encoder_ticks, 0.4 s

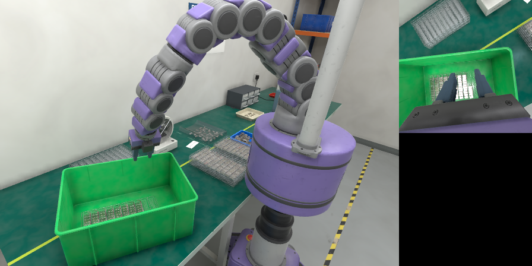R joints -42 17 -8 24 -26 11 -71, 475 334 972, 35 -21 -91, -53 -85 -1, 42. Torso joints 192. Base. Camera -40 865 1434, 42 -79 -45, -86 -50 7
1569,2242,1957,2316,1751,2178,1236,42,192,0,0,2048

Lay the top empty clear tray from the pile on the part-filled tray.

1635,2263,2002,2279,1674,2182,1074,42,192,0,0,2048
